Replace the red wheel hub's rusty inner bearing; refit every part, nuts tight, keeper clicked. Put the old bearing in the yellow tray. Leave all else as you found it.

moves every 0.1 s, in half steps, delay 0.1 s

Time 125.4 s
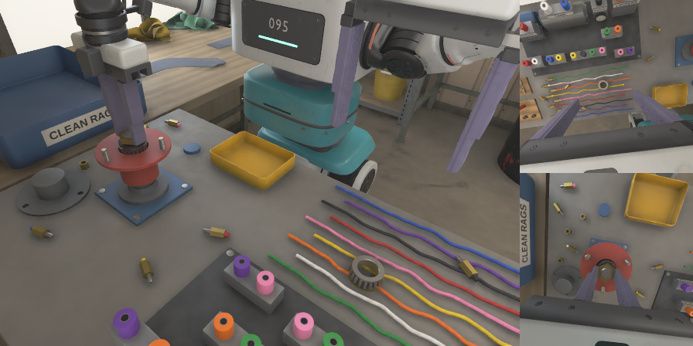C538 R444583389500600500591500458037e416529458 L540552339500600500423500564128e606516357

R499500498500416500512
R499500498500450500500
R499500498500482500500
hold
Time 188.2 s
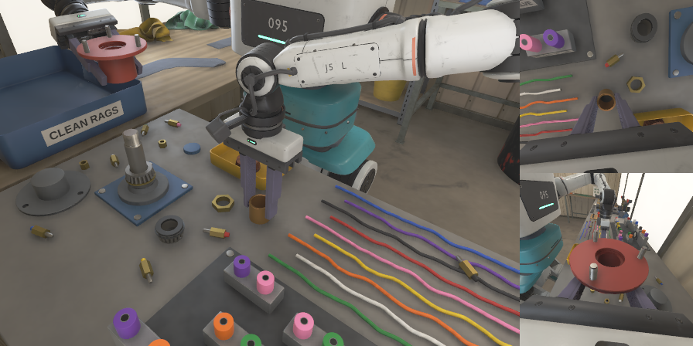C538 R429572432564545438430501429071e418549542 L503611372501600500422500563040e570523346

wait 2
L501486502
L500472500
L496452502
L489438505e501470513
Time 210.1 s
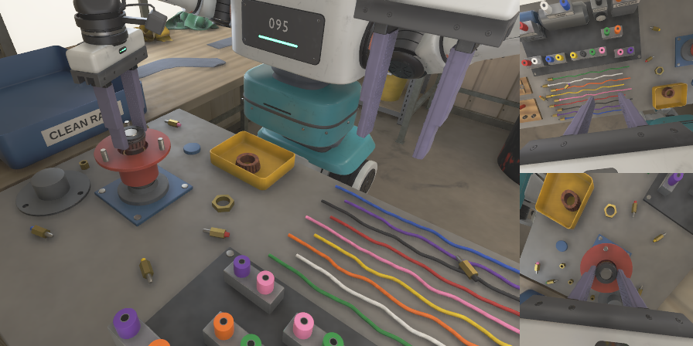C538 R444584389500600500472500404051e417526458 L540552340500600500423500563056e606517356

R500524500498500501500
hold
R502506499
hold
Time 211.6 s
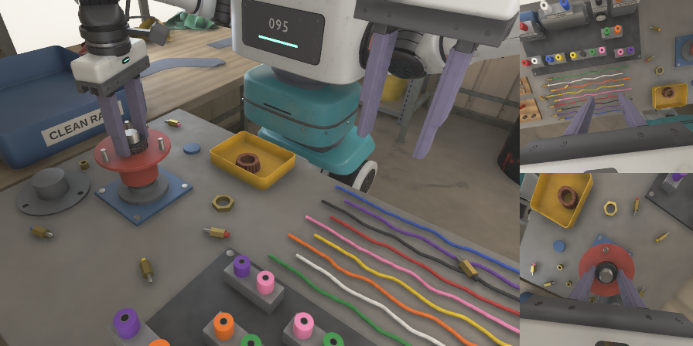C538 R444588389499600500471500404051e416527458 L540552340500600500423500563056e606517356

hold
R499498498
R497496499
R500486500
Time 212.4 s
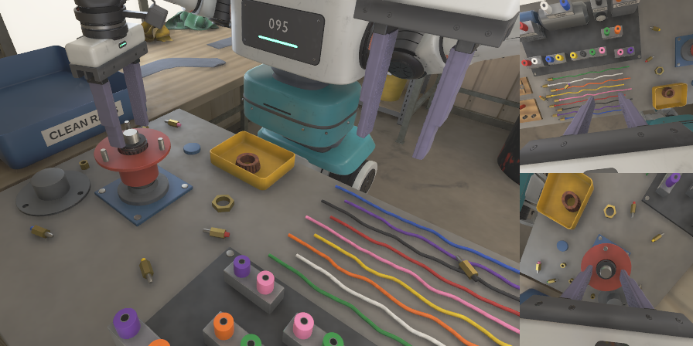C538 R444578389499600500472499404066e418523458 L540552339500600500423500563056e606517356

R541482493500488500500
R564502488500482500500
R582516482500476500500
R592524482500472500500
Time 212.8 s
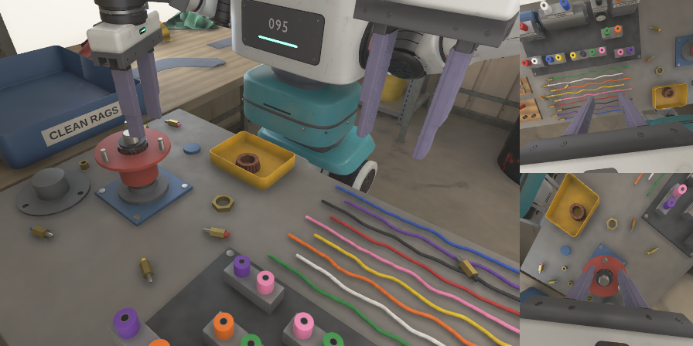C538 R460578385499600500488500401056e423522452 L540552340500600500423500563056e606517356

R594528481500472500500
R591540483500474500500e541508454
R582556484499476498500e536514458
R567572489501480497500e527530462
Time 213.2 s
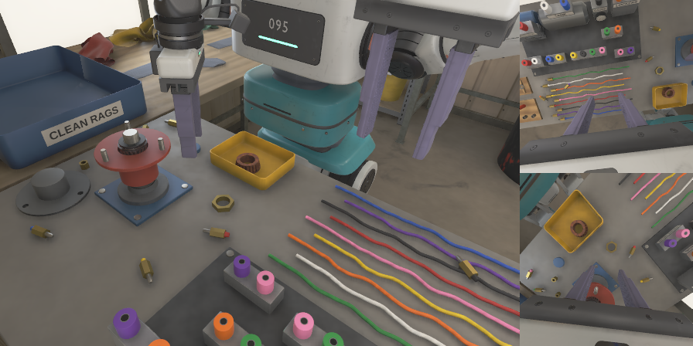C538 R477586382499600500505500400056e432524441 L540552339500600500423500563056e606517356

R551584491499486498500
R532588493500492500500
R515584496500496500500
R506564498
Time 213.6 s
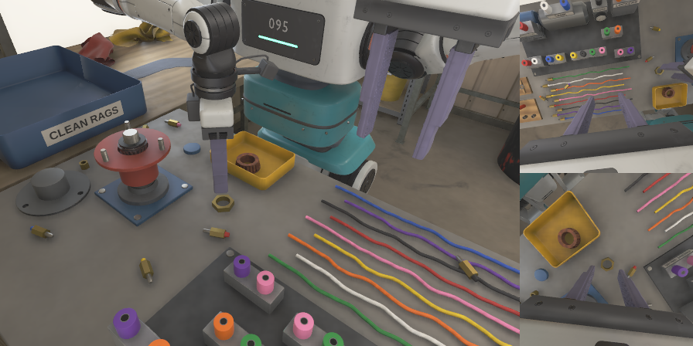C538 R485604380499600500513501401056e435533435 L540552339500600500423500563056e606517356

R500540500
R500518500
hold
hold
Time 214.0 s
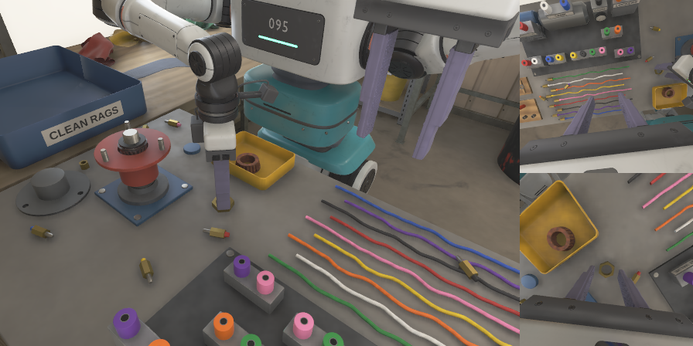C538 R485610380500600500513500401056e434535435 L540552339500600500423500563056e606517356

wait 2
R500510500499498498500
R500522500499496498500
R500528500
R500524500
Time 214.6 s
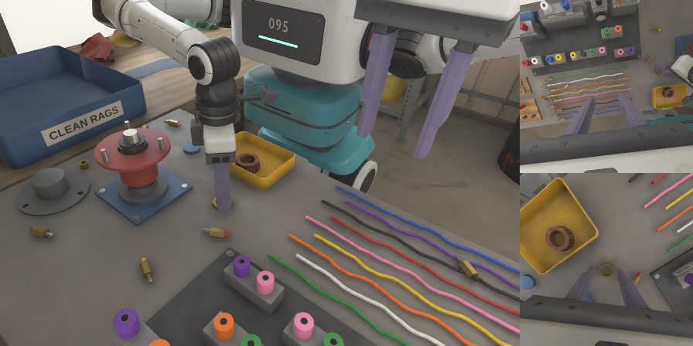C538 R485613380500600500514500401056e434538435 L540552340500600500423500563056e606517356

R500514500
hold
hold
R500500500500500500460
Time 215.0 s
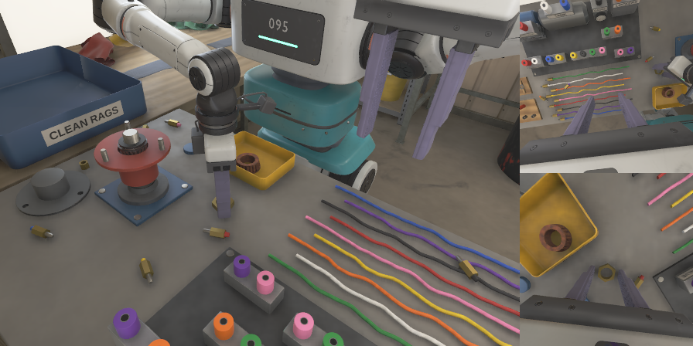C538 R485616380500600500514500401056e434539434 L540552339500600500423500563056e606517356

R500500500500500500460
R500500500500500500460
hold
R500500500500500500460
R500500500500500500490
R500500500500500500490
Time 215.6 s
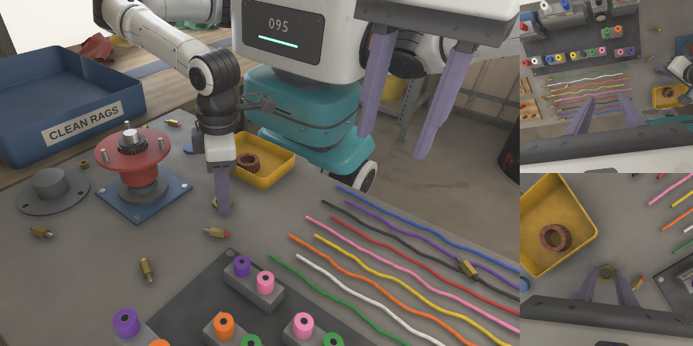C538 R485616380500600500514500401037e434539434 L540552339500600500423500563056e606517356

R500500500500500500490
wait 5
R500488500
R499470498
R499444498
R498424501500498500500
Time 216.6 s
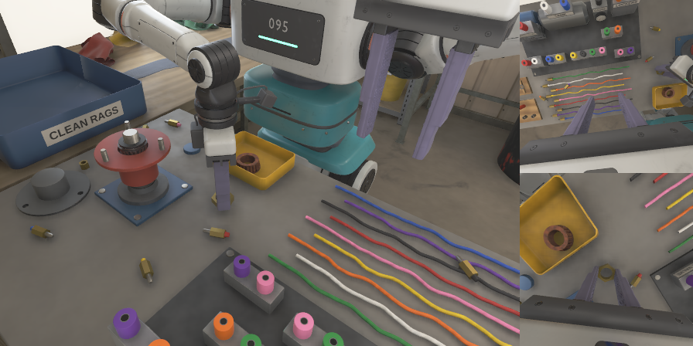C538 R485607380500600499514499401037e434535435 L540552339500600500423500563056e606517356

R493410503500494500500
R485404504500484500500
R462410508500462500500
R438422512501442502500
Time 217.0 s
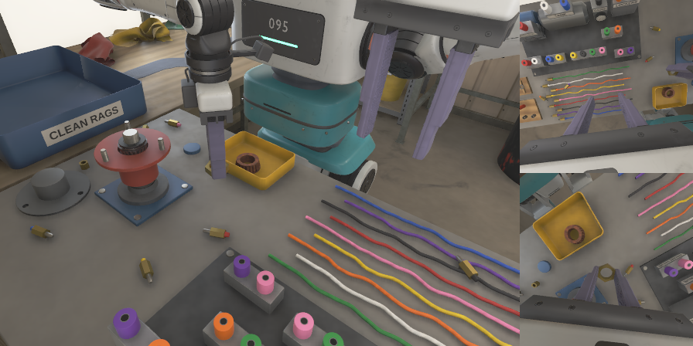C538 R481589381500600499529499404037e432527439 L540552339500600500423500563056e606517356

R419438515501426502500
R412452518500416500500
R409464517501410502500e461500541
R409470517501410502500e467496540
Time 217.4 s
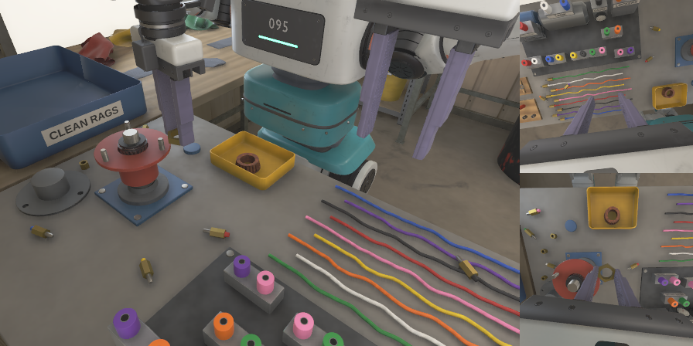C538 R462578385501600499579499438037e424526448 L540552340500600500423500563056e606517356

R416472517501418502500e473486542
R426478515501428502500e478488535
R444494511501444502500e482500525
R462512508501460502500
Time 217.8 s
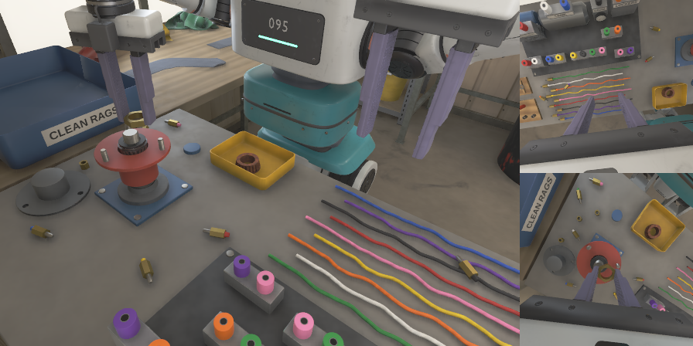C538 R446573388501600500599499487037e418525456 L540552340500600500423500563056e606517356

R479524502500478500500
R492528501
R500520500
hold
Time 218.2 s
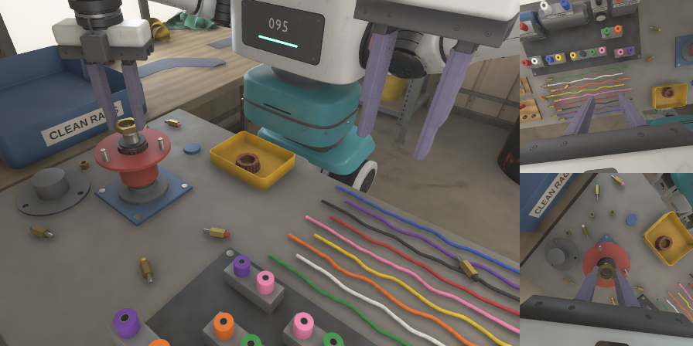C538 R444579389501600500600499496037e416528457 L540552339500600500423500563056e606517356

hold
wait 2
R500500500500496500500
R500500500501492502500
R500500500501488502500
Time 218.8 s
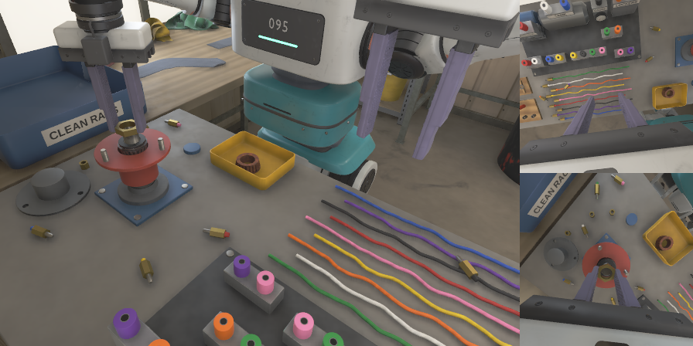C538 R444579389500600500600500499037e417528457 L540552340500600500423500563056e606517356

R500502500501484502500
R501502502500486500500
R501502502500490500500
R500508500
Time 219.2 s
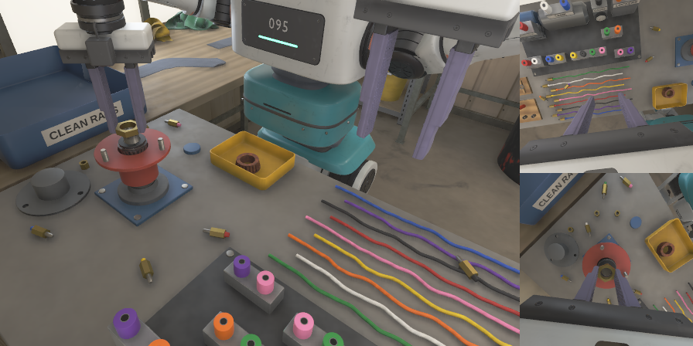C538 R444579389500600500600500509037e417528457 L540552339500600500423500563056e606517356

R500516500
R500520500
R500520500
R500512500
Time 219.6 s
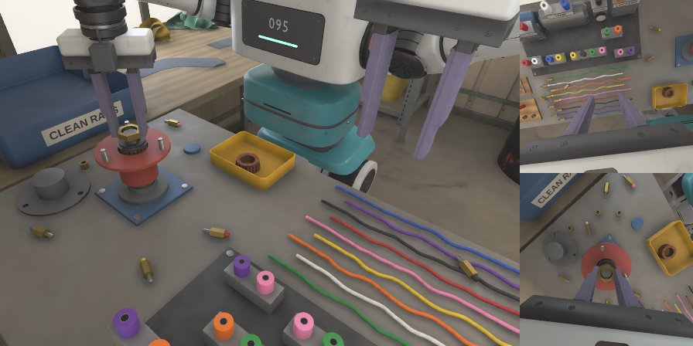C538 R444583389500600500600500510037e416530457 L540552340500600500423500563056e606517356

hold
hold
R499506498498526501500
R499506498498556501500
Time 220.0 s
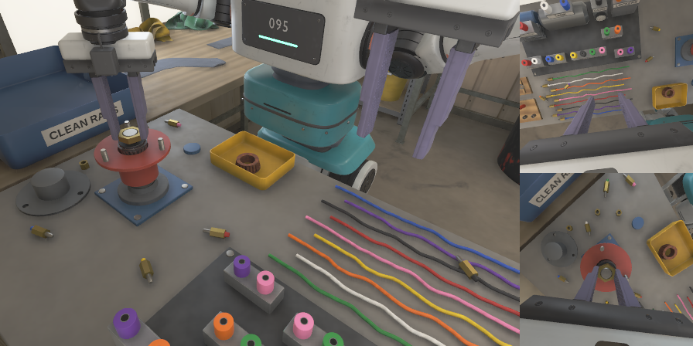C538 R444583389500600500600500502037e416530457 L540552340500600500423500563056e606517356

R499506498498582501500
R499506498498600501500e502488504
R499506498498608501500
R499506498498608501500
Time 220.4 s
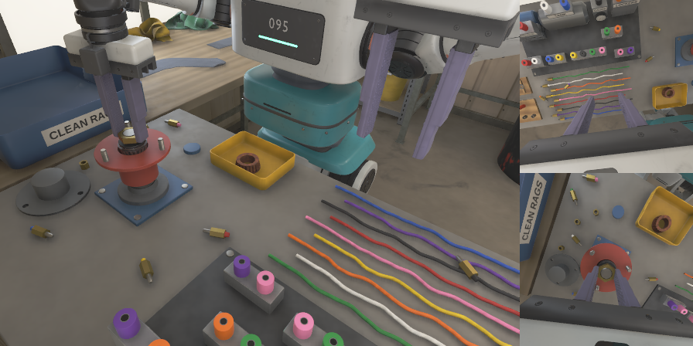C538 R444583389500600500584500446037e416528458 L540552340500600500423500563056e606517356

R499506498498608501500e502484506
R499506498498608501500
R499506498498608501500
R499506498499608503500
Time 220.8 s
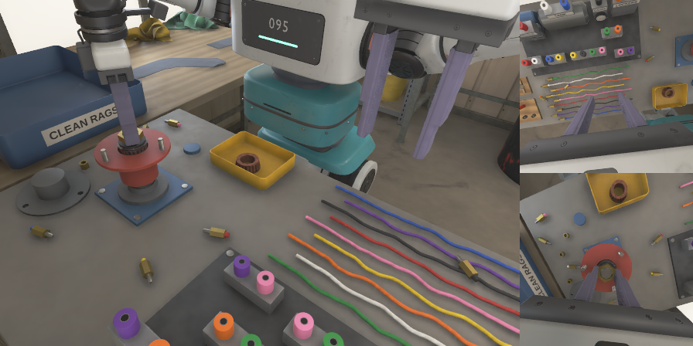C538 R444583389500600500520500402037e417525458 L540552340500600500423500563056e606517356

R497506499499608503500
R497506499498608501500e504482505
R497506499500610500500
R497506499501610502500
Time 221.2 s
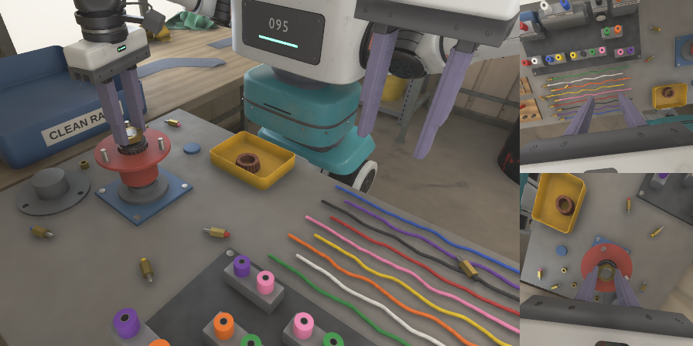C538 R444583389500600500435500424037e418522459 L540552340500600500423500563056e606517356

R499506498499608503500
R499506498498608501500e509478505
R497506499500608500500
R497506499501608502500
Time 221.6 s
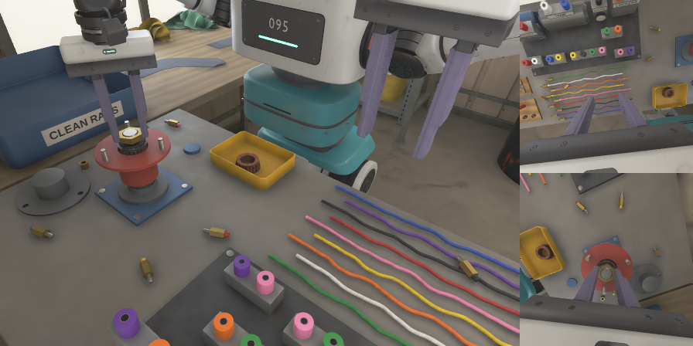C538 R444583389500600500400500493037e420518460 L540552340500600500423500563056e606517356

R499506498499608503500
R499506498498608501500
R499506498500610500500
R499506498501610502500e514474503
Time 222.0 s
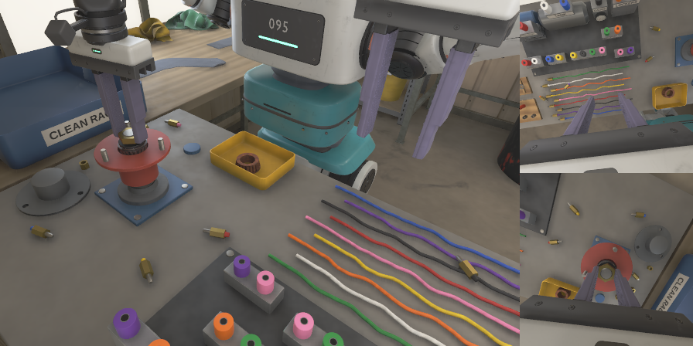C538 R444583389500600500426500568037e421514461 L540552340500600500423500563056e606517356

R499506498501608502500
R499506498500608500500
R499506498501608502500
R499504498501608502500
